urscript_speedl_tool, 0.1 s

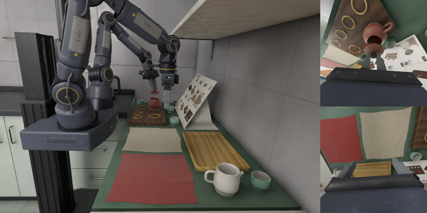R 31 186 727, 0 100 0, -2 0 100, 110. L -30 217 1203, 31 89 -33, 73 0 69, 16. Base. Camera 386, 1 27 96, 100 -4 0

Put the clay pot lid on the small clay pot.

speedl(in_tool([-0.001, 0.006, -0.001, 0.00, 0.00, 0.00]), a=5) # right
rq_move(0) # right
speedl(in_tool([0.008, 0.003, 0.011, 0.00, 0.00, 0.00]), a=5) # left
rq_move(235) # left
set_base([0.000, 0.000, 0.00])
